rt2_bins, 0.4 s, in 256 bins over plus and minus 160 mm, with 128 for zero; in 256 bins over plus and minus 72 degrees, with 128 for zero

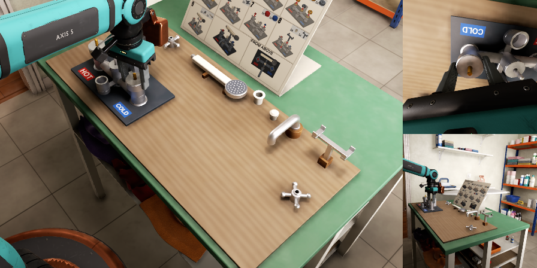R 524 179 92, 0 0 -100, -40 91 0, 49. Camera 198 -506 790, 39 49 -78, 79 -61 1

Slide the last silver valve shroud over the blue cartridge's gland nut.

0 128 128 127 128 128 128 111
